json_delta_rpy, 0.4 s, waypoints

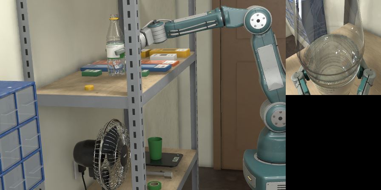R 623 69 647, 81 52 -26, 54 -84 0, 57. Camera 496 1683 862, 2 -97 -23, -100 -1 -4

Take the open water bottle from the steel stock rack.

{"arm": {"position": {"x": -154.5, "y": -28.7, "z": 14.9}, "rotation": {"roll": -0.2, "pitch": 0.2, "yaw": 12.0}, "grip": 0.74}}
